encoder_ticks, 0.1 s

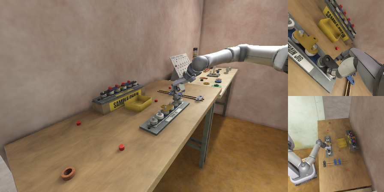R joints 95 66 82 121 -126 -73 75, 498 -192 64, 0 0 -100, 97 -23 0, 15, tips 13 19 104, 12 56 105, 6 38 52, -8 36 47. Torso joints 701. Base. Camera 376 466 340, 41 -83 -38, -91 -42 -6
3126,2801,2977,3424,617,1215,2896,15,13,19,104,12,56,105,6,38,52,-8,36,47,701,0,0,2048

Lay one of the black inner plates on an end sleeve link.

3119,2798,2971,3422,606,1223,2902,0,14,39,98,15,36,98,6,38,53,-8,36,47,701,0,0,2048
